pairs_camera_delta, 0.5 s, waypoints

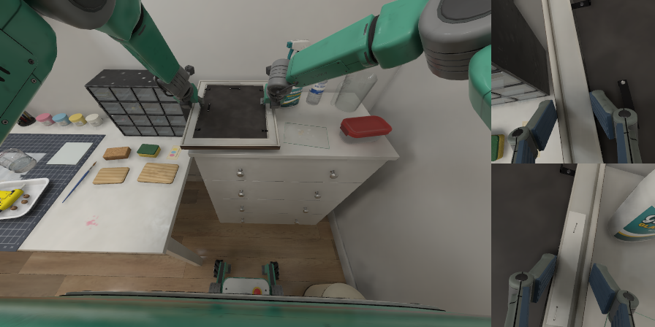R 103 -247 685, 0 -2 100, 100 -1 0, 38. L -210 -248 685, 0 -2 100, 100 0 0, 38. Base. Camera 1424, 0 -60 -80

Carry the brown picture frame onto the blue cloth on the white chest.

R: position x=-2 y=+12 z=+25 rotation rx=-0.1 ry=+0.0 rz=-0.4 grip=-10 | L: position x=+0 y=+13 z=+25 rotation rx=+0.3 ry=-0.4 rz=+0.3 grip=-38 | base forward=+0 left=+0 turn_left=+0.0
